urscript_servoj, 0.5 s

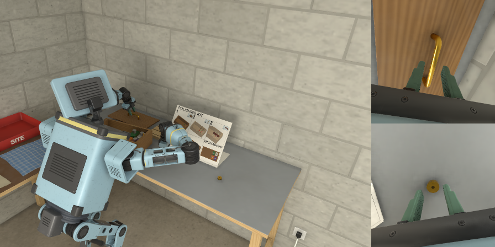R joints 136 61 -100 124 97 -88 -39, 431 -270 41, 1 0 -100, -98 -19 -1, 39. L joints 123 22 -83 45 79 -74 -70, 770 259 62, 38 -2 -92, 92 -5 38, 33. Torso joints 333. Base. Camera -913 -1090 1137, 78 40 -48, 48 -87 6
servoj([2.3752, 1.0610, -1.7436, 2.1579, 1.6877, -1.5363, -0.6766]) # right
rq_move(165) # right
servoj([2.1539, 0.3922, -1.4572, 0.7815, 1.3709, -1.2989, -1.2273]) # left
rq_move(179) # left
set_torso([0.333])
set_base([0.000, 0.000, 0.0000])

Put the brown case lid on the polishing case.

servoj([2.3189, 1.0729, -1.7614, 2.1705, 1.6224, -1.4885, -0.7335]) # right
servoj([2.1217, 0.3303, -1.4489, 0.6607, 1.3632, -1.2546, -1.2844]) # left
set_base([0.000, 0.000, 0.0001])
